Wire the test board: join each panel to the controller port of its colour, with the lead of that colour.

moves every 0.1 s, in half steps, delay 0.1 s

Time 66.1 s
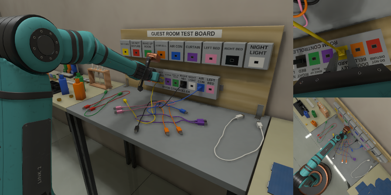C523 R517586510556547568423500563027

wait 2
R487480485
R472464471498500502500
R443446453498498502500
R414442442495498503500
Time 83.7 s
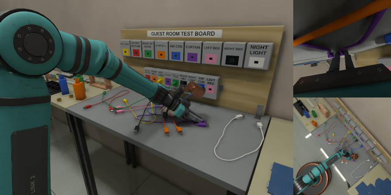C523 R557610428582556486516500599016

R477486501
R456470507500498500500
R442440514500488500500
R444414520500476500500
R451396534500464500500
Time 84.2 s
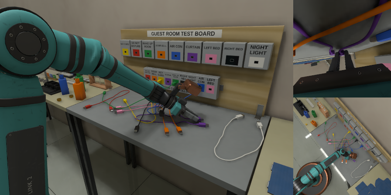C523 R551607429582556487515500599016

R454388549502456500500
R448400568502452500500
R436416584502450500500
R425442598502450500500
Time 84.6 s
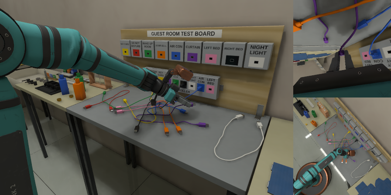C523 R544590437583556505493501600016

R419460607502450500500
R415474614500448500500
R415482616500448500500
R418488619502448500500
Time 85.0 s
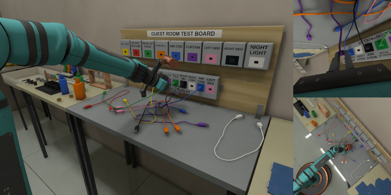C523 R530582456577556530463501593016

R428494623502448502500
R447502630502448502500
R468510634502450502500
R494518628502454500500
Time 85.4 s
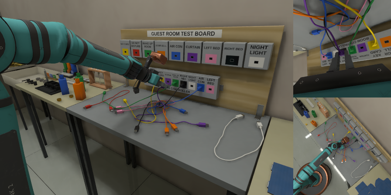C523 R519581473567557548441501581016

R516522612502462500500
R525518583502474500500
R525514555502484500500
R516508528
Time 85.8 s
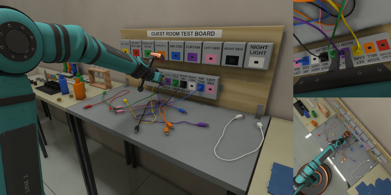C523 R520585493554557562424501565016

R510502512
hold
hold
hold
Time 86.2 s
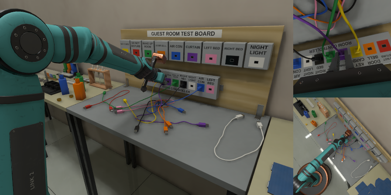C523 R522586497552557564422500563016

hold
hold
R505496505
R512496511
R517498516
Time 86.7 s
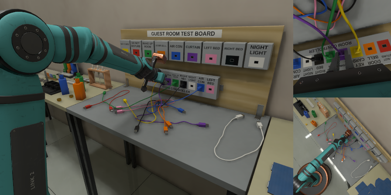C523 R522586497552557564422500563016

R517498518
R513496515
R508496510
R505496505
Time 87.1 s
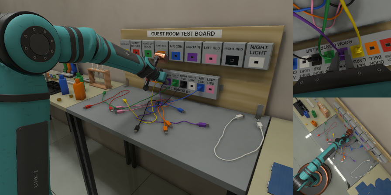C523 R525586500552557564422500563016

R503496503
hold
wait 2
R503496503
R505496505
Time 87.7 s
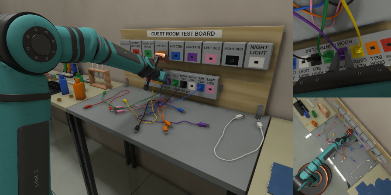C523 R525586500552557564422500563016

hold
R505496505
hold
hold
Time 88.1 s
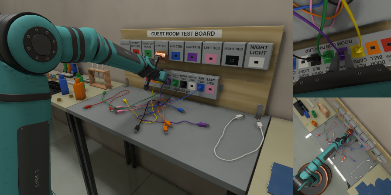C523 R525586501552557564422500563016

R507496508
R508496508
R508496508
hold
hold
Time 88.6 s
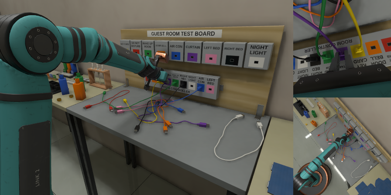C523 R526586501552557564422500563016

hold
R505496505
R507496508
R508496508
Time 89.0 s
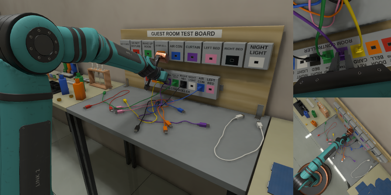C523 R526586502552557564422500563016

hold
hold
hold
R510496508508502493500
R508498508512502490500
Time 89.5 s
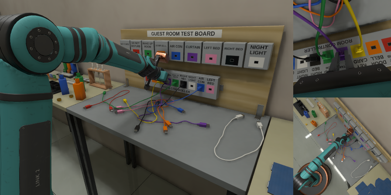C523 R526586502552558563422500563016

R508496508507500495500
R508496508497500503500
R508496508492500507500
R508496508495500503500
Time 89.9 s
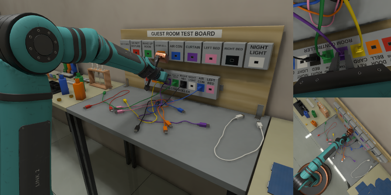C523 R526586502552556564423500563016

R507496508502500498500
hold
hold
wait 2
R502498500
